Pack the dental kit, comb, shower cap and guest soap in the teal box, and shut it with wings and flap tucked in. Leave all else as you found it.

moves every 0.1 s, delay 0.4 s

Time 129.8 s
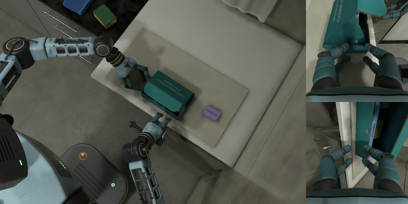C574 R510789318543567560534426558024t519480631i519520631m481520631r481480631e506769213 L490790359563564456443500418031t519524631i519476631m481476632r481523631e379752373

Rt500517497i500514500m500508500r500513498 Lt499501501
Rt500526491i500519502r500518494
Rt500529483i500519501r500518493
Rt500526480i500517500r500517492 L500503499
Rt500520481i500513498r500516490
Rr500515490 L499502499
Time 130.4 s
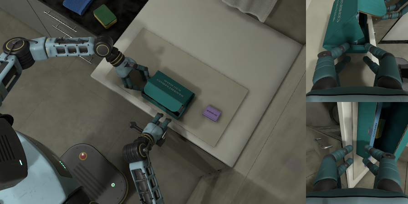C574 R510789318543567560534426558019t519495628i519530632m481525631r481490629e505769213 L490790359563564456443500418031t519523631i519476631m481476632r481523631e379752373

Rr500513489
Rr500509491
Rr500506492 Lt499501500
Rr500504493
Rr500503493
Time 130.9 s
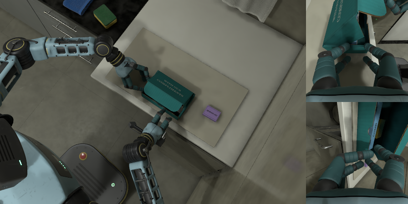C574 R510789318543567560534426558008t519524604i519548631m481528631r481513616e506769213 L490790359563564456443500418030t519523631i519477631m481476632r481523631e379752373

Rr500502493
Rr500502494
Rr500501494 Lt500502500i500499500
Rt500495507i500493500m500510500r500496501
Rt500482520i500481500m500519500r500496503
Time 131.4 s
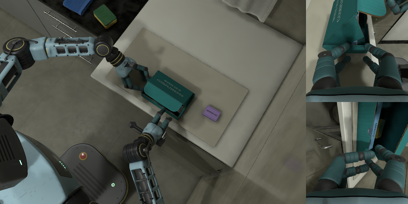C574 R510789318543567560534426558008t519525604i519549631m481528631r481520605e506769213 L490790359563564456443500418030t518523631i519477631m481476632r481523631e379752373

Rt500475522i500485502m500519500
Rt500475516i500481498m500515499
Rt500473511i500481497 Li500499501
Rt500474507i500481496
Rt500475503i500482494m500502500
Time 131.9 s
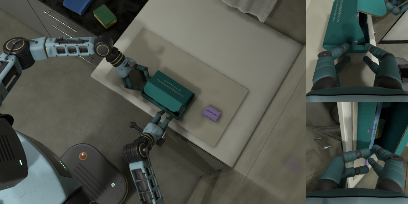C574 R510789318543567560534426558011t519509622i519536632m481543632r481518603e506769213 L490790359563564456443500418030t519523631i519477631m481476632r481523631e379752373

Rt500477500i500483493
Rt500480498i500483492
Ri500484491
Rt500493499i500485490
Ri500486489
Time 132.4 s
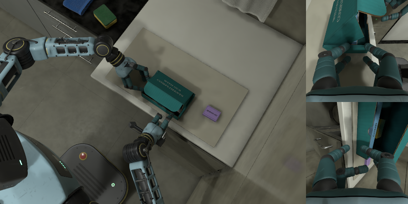C574 R510789318543567560534426558025t519466632i519507624m481551631r481517604e506769213 L490790359563564456443500418030t519524631i519477631m481476632r481523631e379752373

Ri500489489
Ri500493491 Lt499501501i500498500
Ri500496493
R500500499
R502504499496500499500
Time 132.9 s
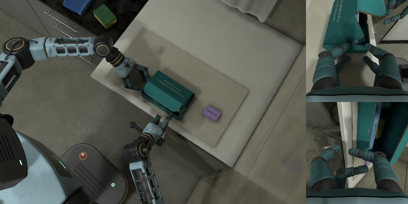C574 R510789318543567560534426558014t519456631i519486610m481552631r481517604e506769213 L490790359563564456443500418031t519524631i519477631m481476632r481523631e379752373

R505509499493500498500
R508512501490500497500
R510514502489500498500
R511512505489500500500
R511510508490500503500 Li500500501
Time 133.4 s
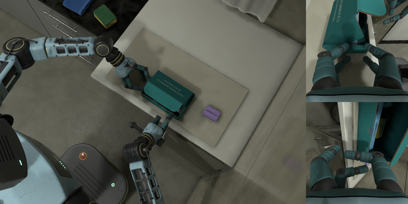C574 R511790318543569558534428560012t519456631i519484605m481552631r481517604e506769214 L490790359563564456443500418031t518523631i519476631m481476632r481523631e379752373

R510509510490500506500 Lt500502500
R508508510490500508500
R505508508489500509500
R503507505490500509500
R501505503493500507500 Li500500499
